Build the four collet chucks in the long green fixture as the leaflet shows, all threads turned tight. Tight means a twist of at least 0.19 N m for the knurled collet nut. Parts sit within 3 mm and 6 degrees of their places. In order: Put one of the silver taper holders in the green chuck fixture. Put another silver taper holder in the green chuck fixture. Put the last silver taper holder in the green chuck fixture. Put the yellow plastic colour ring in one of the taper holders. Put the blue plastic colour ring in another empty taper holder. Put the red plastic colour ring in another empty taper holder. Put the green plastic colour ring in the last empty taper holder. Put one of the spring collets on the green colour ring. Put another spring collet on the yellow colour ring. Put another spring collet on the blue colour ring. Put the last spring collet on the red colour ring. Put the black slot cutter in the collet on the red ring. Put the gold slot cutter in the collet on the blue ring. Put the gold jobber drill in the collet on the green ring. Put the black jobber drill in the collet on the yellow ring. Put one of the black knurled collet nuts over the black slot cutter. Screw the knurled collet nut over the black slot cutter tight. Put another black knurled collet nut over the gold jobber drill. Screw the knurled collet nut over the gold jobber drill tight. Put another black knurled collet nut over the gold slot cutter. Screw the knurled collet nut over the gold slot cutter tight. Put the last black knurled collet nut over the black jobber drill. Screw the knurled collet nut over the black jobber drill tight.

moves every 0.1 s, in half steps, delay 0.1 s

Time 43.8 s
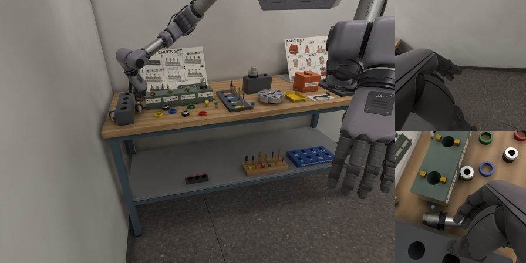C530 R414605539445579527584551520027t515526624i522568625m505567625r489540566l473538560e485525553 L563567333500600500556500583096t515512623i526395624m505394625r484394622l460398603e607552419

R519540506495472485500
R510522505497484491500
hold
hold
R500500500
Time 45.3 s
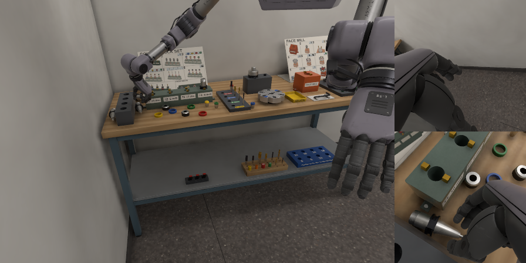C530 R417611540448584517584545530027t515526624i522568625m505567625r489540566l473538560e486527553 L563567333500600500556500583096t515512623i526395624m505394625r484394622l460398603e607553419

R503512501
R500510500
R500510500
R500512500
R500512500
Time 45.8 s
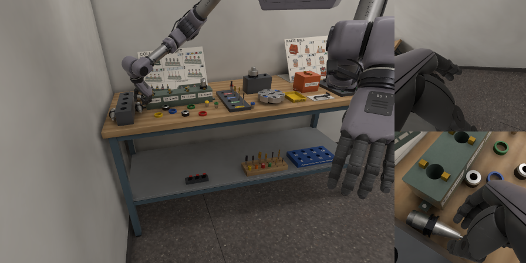C530 R417613540448584517584545530027t515526624i522568625m505567625r489540566l473538560e488529551 L563567333500600500556500583096t515512623i526395624m505394625r484394622l460398603e607553419

R500512500
R500510500
R500510500
R500512500
R500512500
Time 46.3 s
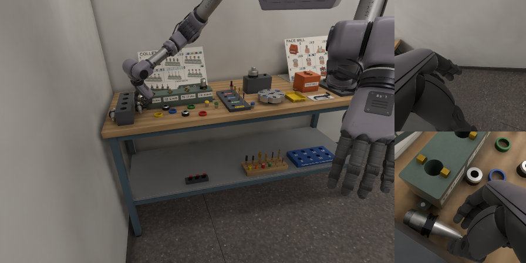C530 R417617540448584517584545530027t515526624i522568625m505567625r489540566l473538560e488532549 L563567333500600500556500583096t515512623i526395624m505394625r484394622l460398603e607553419

R500510500
R500512500
R500512500
R500512500
R500510500
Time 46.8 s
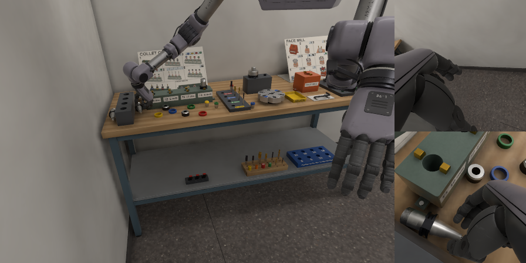C530 R417620540449584517584545530027t515526624i522568625m505567625r489540566l473538560e489535546 L563567333500600500556500583096t515512623i526395624m505394625r484394622l460398603e607553419

R500510500
R500512500
R500512500
R500510500
R498510501
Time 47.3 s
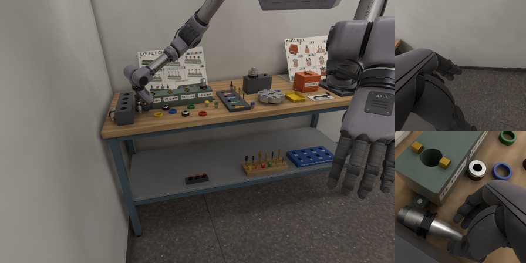C530 R417623540448584517584545530027t515526624i522568625m505567625r489540566l473538560e490537542 L563567333500600500556500583096t515512623i526395624m505394625r484394622l460398603e607553419

R496510501
R496510501
R498512501
R500510500
hold
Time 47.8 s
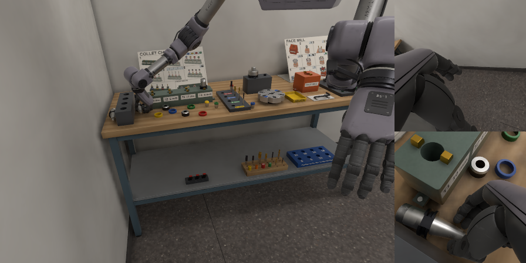C530 R417626540448584517584545530027t515526624i522568625m505567625r489540566l473538560e489538539 L563567333500600500556500583096t515512623i526395624m505394625r484394622l460398603e607553419

hold
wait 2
Rt500503500i500499500m500498500
Rt500506500i500496500m500495500
Rm500495500
Rt500502500i500496500m500495500
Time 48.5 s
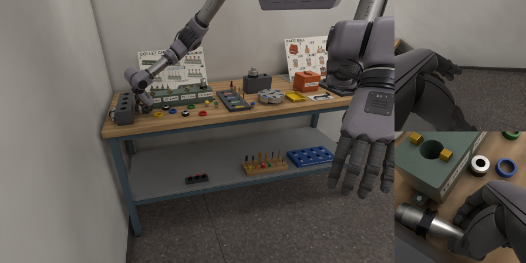C530 R417627540448584517584546530019t515530625i522565625m505563625r489540566l473538560e489539539 L563567333500600500556500583096t515512623i526395624m505394625r484394622l460398603e607553419

R500500500t500499500i500496500m500495500
Ri500496500m500495500
Ri500495500m500500499
Ri500495500
Rt501509498i500498499m500496498
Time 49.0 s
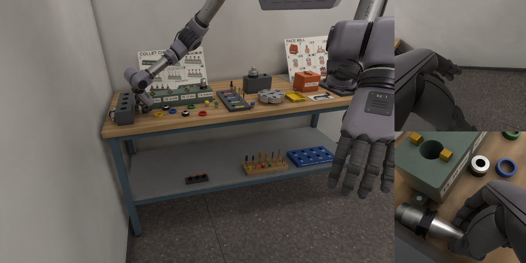C530 R417627540448584517584545530018t515528625i522561626m505560625r489540566l473538560e489539539 L563567333500600500556500583096t515512623i526395624m505394625r484394622l460398603e607553419

Rt502522493i499492496m500489496r500500497l500500498
Rt504533487i499486494m500484494
Rt504534485i499484493m500484492r500500497l500500497
Rt504533486i499484494m500484492r500500497
Rl500500498
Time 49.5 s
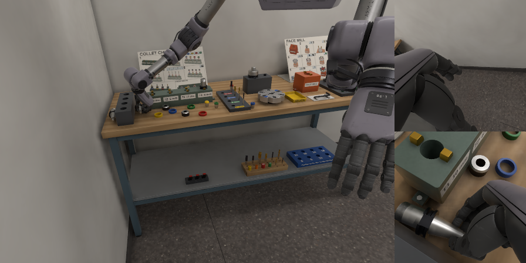C530 R417627540448584517584545530013t514531624i522560625m505558625r489540562l473538557e489539538 L563567333500600500556500583096t515512623i526395624m505394625r484394622l460398603e607553419

Rr500500497l500500498
Rm500484492r500500497l500500498
hold
R501500497r500501497l500501498
R506500481
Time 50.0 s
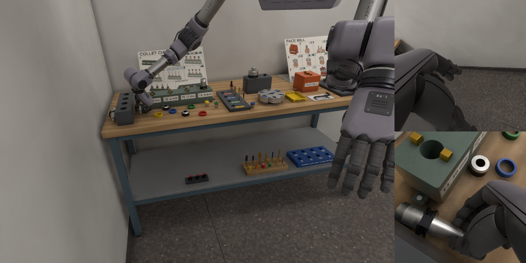C530 R417626540448584517584545530013t514531624i522559625m505558625r488541559l473538554e489539539 L563567333500600500556500583096t515512623i526395624m505394625r484394622l460398603e607553419

R512500462
R513500448r500501499l500501498
R515502448
R514500450
R515500452
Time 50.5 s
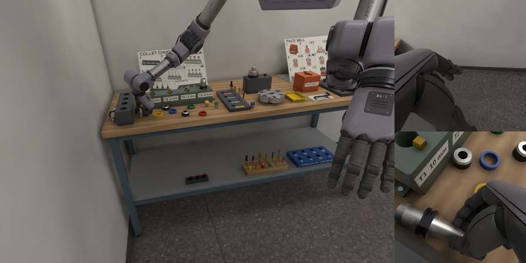C530 R420627529448584517584545530013t514531624i522560625m505558625r488542556l472540552e491541536 L563567333500600500556500583096t515512623i526395624m505394625r484394622l460398603e607553419

R519500457
R524502462
R530502464
R532500465
R531500468
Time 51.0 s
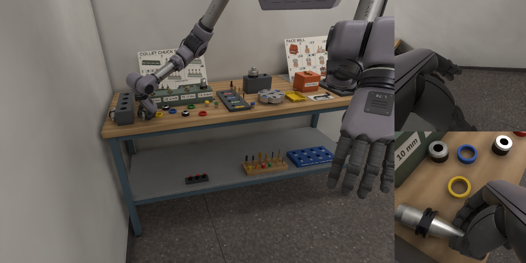C530 R427626517448584517584546530013t514531624i522559625m505558625r488542556l472540551e497546532 L563567333500600500556500583096t515512623i526395624m505394625r484394622l460398603e607552419

R533502467
R530502466t505532486i499485494m500483491r500501499l500501499
R529500468
R518500479
hold
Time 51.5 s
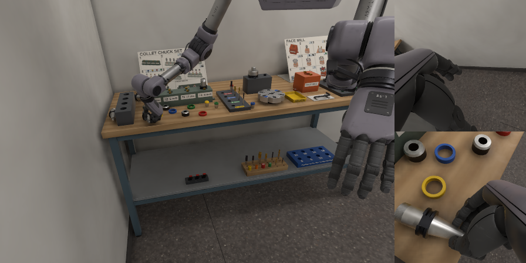C530 R434627509448584517584546530013t514531624i522559625m505558625r488543555l472540550e502549530 L563567333500600500556500583096t515512623i526395624m505394625r484394622l460398603e607552419

R500500500
hold
Rt503525491i499489496m500487494
Rt501509498i500496499m500495498
Rt500499500i500501500m500501500
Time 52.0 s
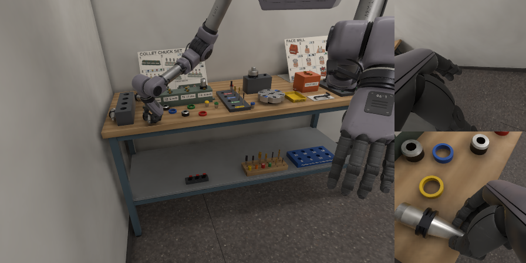C530 R434627509448584517584545530014t514530624i522560625m505558625r488543555l472540550e502549530 L563567333500600500556500583096t515512623i526395624m505394625r484394622l460398603e607553419

hold
Ri500501500m500501500
Rt500500499i500501500m500501500
R500500500502498499500t500498500i500503500m500503500
Rt500495500i501507500m500508500r500499503l500499502
Rt501491500i501510500m500511500r500497506l501498505
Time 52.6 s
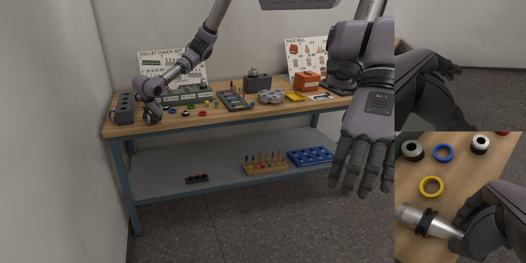C530 R434627509449584517584545531020t514527624i522563625m505562625r488543555l472540550e502549530 L563567333500600500556500583096t515512623i526395624m505394625r484394622l460398603e607553419

Rt501494500r500498507l501498506
Rt500498500r500498506l500498505
R500496500t500501500i500501500r500499505l500499504
R500476500t500500501i500501500m500501500
R500454500498504501500t500499500m500501500r500500502l500500502
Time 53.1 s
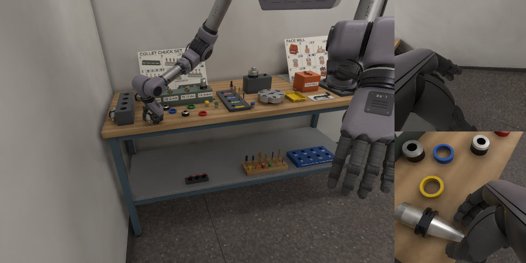C530 R434626509448584517584545531036t515521624i523572625m505572625r489540564l473537558e502549530 L563567333500600500556500583096t515512623i526395624m505394625r484394622l460398603e607553419

R500442500496516499500
R497440497493532498500
R493438492488548496500
R490440489483558495500
R485444482483562495500
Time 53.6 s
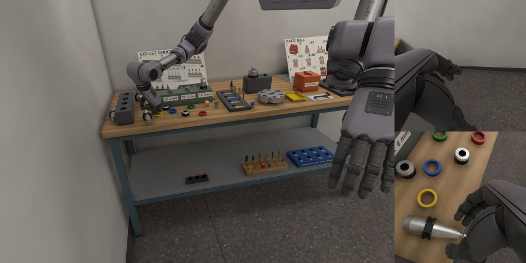C530 R434611509453585524588546509038t515520624i523573625m505573625r489540566l473537560e494541540 L563567333500600500556500583096t515512623i526395624m505394625r484394622l460398603e607553419

R480446473483564495500
R474456463481564494500
R469470456481562494500
R465482451482562496500
R462492448482562496500
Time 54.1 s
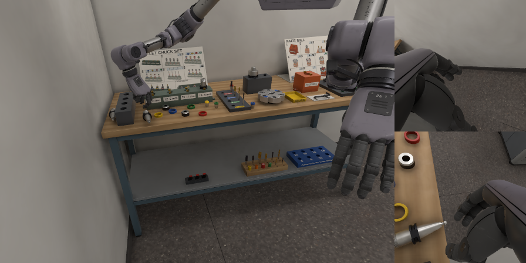C530 R428599500476592531575538447038t515520624i523573625m505573625r489540566l473537560e480529542 L563567333500600500556500583096t515512623i526395624m505394625r484394622l460398603e607553419

R462500448483564495500
R465506451484562497500
R470514458484554497500
R476518468487548498500
R487514481492528501500
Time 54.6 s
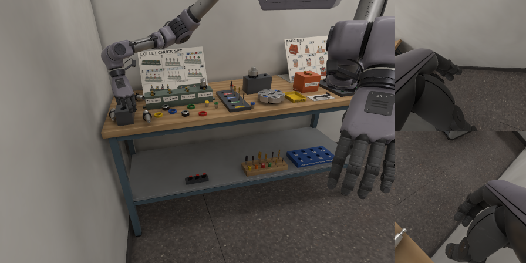C530 R420600487495596526539526412038t515520624i523573625m505573625r489540566l473537560e478530535 L563567333500600500556500583096t515512623i526395624m505394625r484394622l460398603e607553419

hold
hold
R498500501500500500500
hold
R500500500
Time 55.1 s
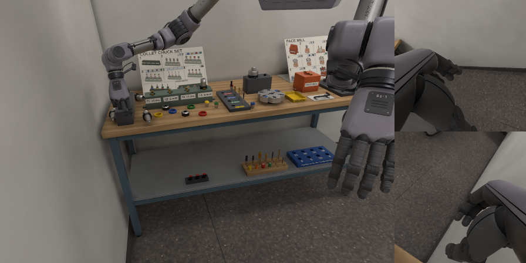C530 R418601485498597523527523407038t515520624i523573625m505573625r489540566l473537560e478530534 L563567333500600500556500583096t515512623i526395624m505394625r484394622l460398603e607553419

B499500500
B494499500
B484497500
B472493500
B462490500
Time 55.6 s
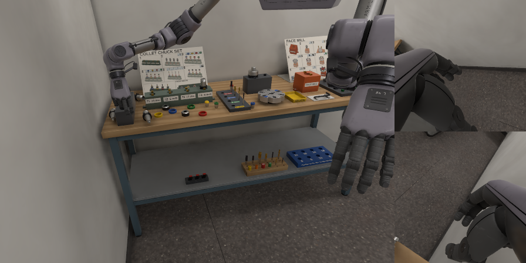C530 R420601489498597523527523407038t515520624i523573625m505573625r489540566l473537560e479530537 L565567337500600500556500583096t515512623i526395624m505394625r484394622l460398603e608552421

B453488500
B447487500
B442486500
B439485500
B437485500
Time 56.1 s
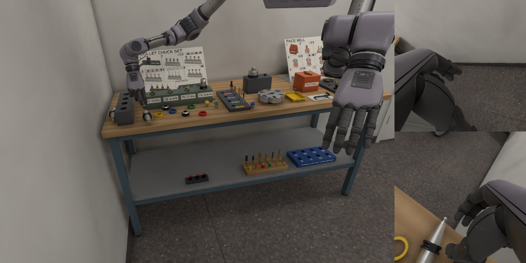C530 R432601520498597523527523407038t515520624i523573625m505573625r489540566l473537560e491530569 L576567367500600500556500583096t515512623i526395624m505394625r484394622l460398603e620552454

B438485499
B443486499
B449487500
B456489500
B465491500
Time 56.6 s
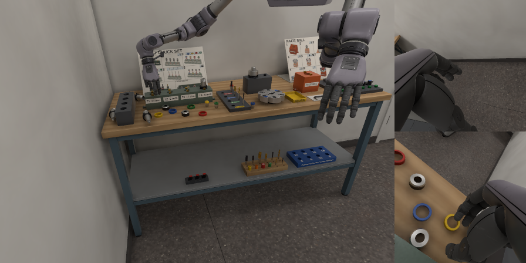C530 R442601548498597523527523407038t515520624i523573625m505573625r489540566l473537560e501530594 L587567395500600500556500583096t515512623i526395624m505394625r484394622l460398603e629553478

B476494500
B486497500
hold
hold
hold
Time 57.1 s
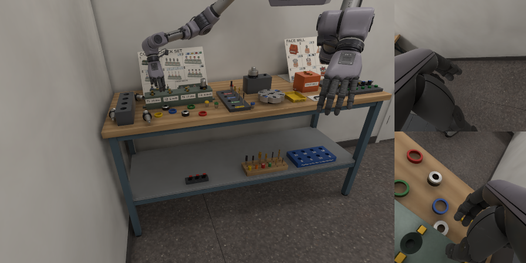C530 R445602557498597523527523407038t515520624i523573625m505573625r489540566l473537560e505530605 L590567404500600500557500583096t515512623i526395624m505394625r484394622l460398603e634553490

hold
hold
hold
hold
R486500479493524498500
R473500459486550497500
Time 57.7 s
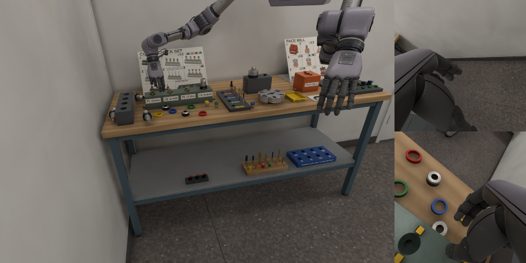C530 R445602556499597523525522406038t515520624i523573625m505573625r489540566l473537560e505531604 L590567404500600500557500582096t515512623i526395624m505394625r484394622l460398603e634553490

R467498450486558497500
R468500452486558497500
R468500452484560497500
R468502452482560498500
R470506451484558497500
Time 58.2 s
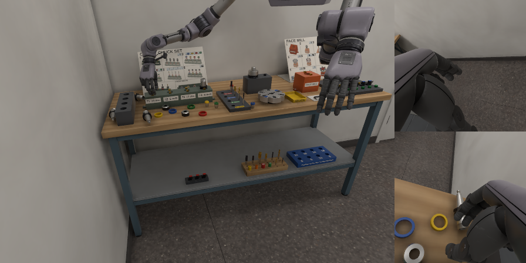C530 R437602543510599508477510403038t515520624i523573625m505573625r489540566l473537560e505533600 L590567404500600500557500583096t515512623i526395624m505394625r484394622l460398603e634553490

R472514453484560497500
R474526458484560497500
R476538464485560499500
R484546472485558499500
R491552482485558499500
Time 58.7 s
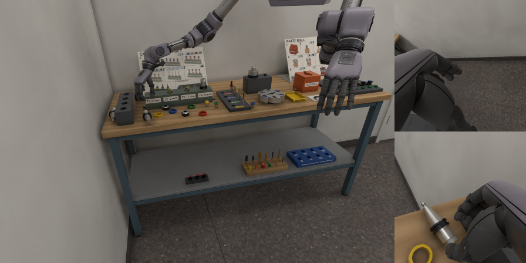C530 R430607531512598487429499430038t515520624i523573625m505573625r489540566l473537560e510539592 L590567404500600500557500583096t515512623i526395624m505394625r484394622l460398603e634553490

R495550491487552498500
R499542496489540500500
R499524498494524500500
R502510499
hold
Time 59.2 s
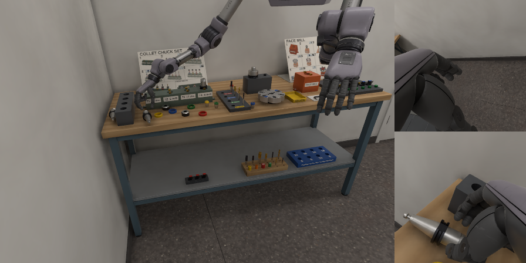C530 R428618528506596472407495464038t515520624i523573625m505573625r489540566l473537560e517545584 L590567404500600500557500583096t515512623i526395624m505394625r484394622l460398603e634553490

hold
hold
hold
R498500501
hold
R498500501
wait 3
R496502501496502499500
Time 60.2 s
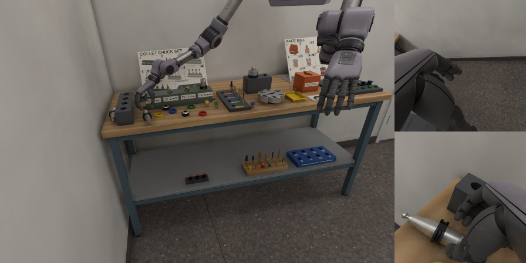C530 R428618528505596472407495464038t515520624i523573625m505573625r489540566l473537560e517545584 L590567404500600500557500582096t515512623i526395624m505394625r484394622l460398603e634553490

R494506502492502496500
R494510502492502494500
R494510502492500496500
R496510501492500496500
R496508501493502498500
